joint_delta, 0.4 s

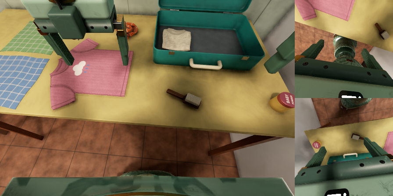R joints 12 131 35 131 -70 99 -159, 326 -251 1095, 0 0 -100, 0 100 0, 110. L joints 129 34 -88 119 -102 114 -132, 397 108 1039, 0 0 -100, 0 -100 0, 110. Torso joints 222. Base. Head 0 60. Camera 184 0 1238, 50 0 -87, 0 -100 0

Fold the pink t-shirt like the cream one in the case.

R498501500499500499500500 L499501500500500500499500 B546583487 E500500
